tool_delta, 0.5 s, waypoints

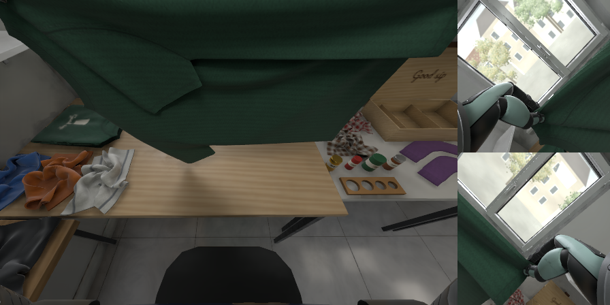R 329 21 300, -1 91 41, 0 -41 91, 0, tips 13 30 105, 18 41 105, 3 40 105. L -305 22 298, 0 91 42, 0 42 -91, 0, tips 14 -29 105, 18 -42 105, 4 -42 105. Base. Head 0 46. Camera 1386, 0 79 61, 100 0 0

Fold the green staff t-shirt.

R500493493499500500500t506539476i496474483m501488492 L500507493500500500500t505459475i496527483m501513492 B373494499
